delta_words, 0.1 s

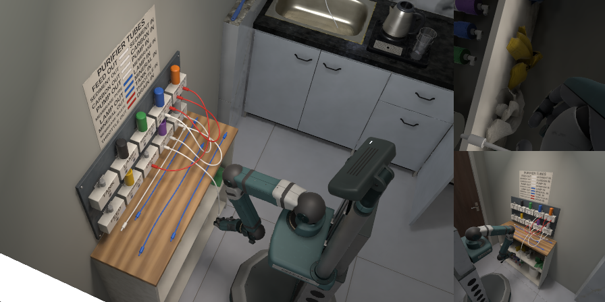R 101 1950 1032, -18 58 79, -98 -3 -21, 10, tips 18 29 106, 18 65 108, 6 43 74. Base. Camera 2517, 5 80 60, 100 -6 0

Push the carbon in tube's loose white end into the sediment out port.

R left 11 down 41 away 4 tipaway 5 ccw 3i500500500m500500500 B500500500
